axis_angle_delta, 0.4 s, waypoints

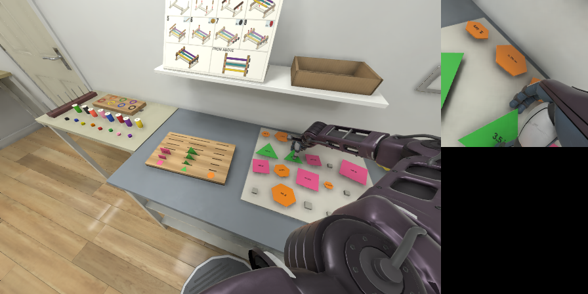R 360 -564 27, -10 11 -99, 67 -73 -15, 51, tips 13 7 104, 20 71 105, 5 70 105, -8 34 56, -18 33 50. Base. Head -28 47. Camera 120 -41 560, 60 -32 -73, -47 -88 0

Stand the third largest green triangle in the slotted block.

position: -0.5 0.7 -0.2; rotation: 0.01 -0.73 -0.68 0.3; gripper: 4.8; thumb: 0.0 0.3 0.0; index: 0.0 0.0 0.0; middle: 0.0 0.0 0.0; ring: 0.0 0.0 0.0; little: 0.0 0.0 0.0
head: -0.1 0.0
